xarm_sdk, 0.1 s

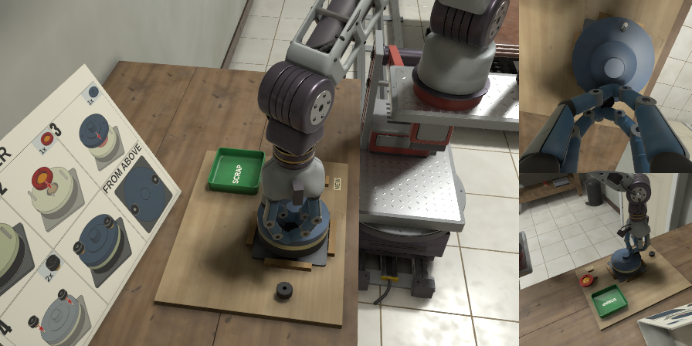R 835 -319 90, -1 1 -100, -25 97 1, 0, tips 19 4 141, 18 9 147, -18 1 143, -18 -7 146. Base. Camera 1399 -283 720, -73 -11 -67, -15 99 0
arm.set_servo_cartesian([835.3, -319.4, 89.8, 179.6, -0.2, -165.5])
arm.set_gripper_position(0)
arm.move_thumb(19.0, 3.9, 140.6)
arm.move_index(18.4, 8.6, 147.2)
arm.move_middle(-18.4, 0.6, 142.6)
arm.move_ring(-18.4, -6.8, 146.3)
base.move(0.0, 0.0, 0.0)

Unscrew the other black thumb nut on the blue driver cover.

arm.set_servo_cartesian([834.7, -318.5, 89.9, 179.7, 0.1, -139.2])
arm.move_thumb(17.9, 35.5, 111.8)
arm.move_index(18.4, -48.5, 85.4)
arm.move_middle(-18.4, -45.7, 91.3)
arm.move_ring(-18.4, 48.0, 86.5)
